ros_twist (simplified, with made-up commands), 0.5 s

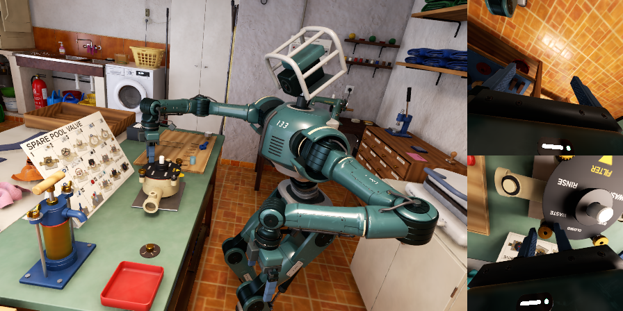R 557 -168 953, -1 1 -100, -19 98 1, 34. L 281 403 853, 0 0 -100, 0 100 0, 110. Base. Camera 571 916 1437, -29 -88 -38, -96 27 12

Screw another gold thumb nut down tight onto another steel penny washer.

right_twist: {linear: {x: 0.000, y: 0.000, z: -0.001}, angular: {x: -0.01, y: 0.00, z: -0.78}}
right_gripper: {position: 0.014}
left_twist: {linear: {x: 0.000, y: 0.000, z: 0.000}, angular: {x: 0.00, y: 0.00, z: 0.00}}
left_gripper: {position: 0.110}
cmd_vel: {linear: {x: 0.000, y: 0.000}, angular: {z: 0.000}}
